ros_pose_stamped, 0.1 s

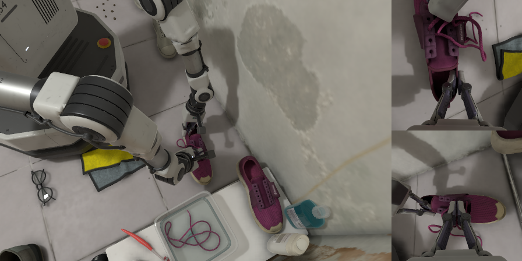R 613 -74 108, 25 61 -76, 62 -70 -35, 2. L 538 6 64, -11 -35 -93, -86 -44 26, 4. Camera 648 -360 947, -8 40 -91, 95 32 5
right_pose: {position: {x: 0.6127, y: -0.0744, z: 0.1076}, orientation: {x: -0.894, y: -0.282, z: -0.223, w: 0.269}}
right_gripper: {position: 0.0019}
left_pose: {position: {x: 0.5381, y: 0.0056, z: 0.0638}, orientation: {x: 0.848, y: -0.496, z: 0.043, w: 0.181}}
left_gripper: {position: 0.0035}

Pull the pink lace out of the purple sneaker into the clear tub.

right_pose: {position: {x: 0.6075, y: -0.0775, z: 0.1056}, orientation: {x: -0.894, y: -0.282, z: -0.221, w: 0.268}}
right_gripper: {position: 0.0000}
left_pose: {position: {x: 0.5383, y: 0.0059, z: 0.0636}, orientation: {x: 0.851, y: -0.492, z: 0.042, w: 0.181}}
left_gripper: {position: 0.0004}
